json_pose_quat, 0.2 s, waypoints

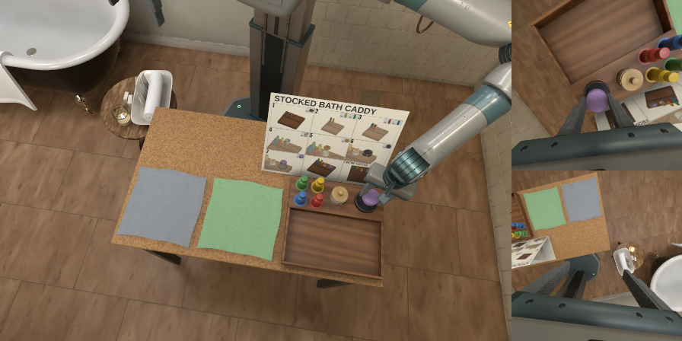R 390 -175 1302, 0 0 -100, 0 -100 0, 128. L 365 580 901, 0 0 -100, 0 -100 0, 49. Base. Camera 824 390 1858, -34 -17 -92, -49 87 2
{"right": {"position": [0.390, -0.175, 1.302], "rotation": [0.001, 1.000, 0.000, -0.001], "gripper": 0.128}, "left": {"position": [0.365, 0.580, 0.901], "rotation": [0.002, 1.000, 0.002, -0.002], "gripper": 0.049}, "base": [0.000, 0.000, 0.000]}

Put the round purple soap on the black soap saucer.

{"right": {"rotation": [0.000, 1.000, -0.001, -0.001]}, "left": {"position": [0.365, 0.581, 0.895], "rotation": [0.001, 1.000, 0.002, -0.002], "gripper": 0.039}}
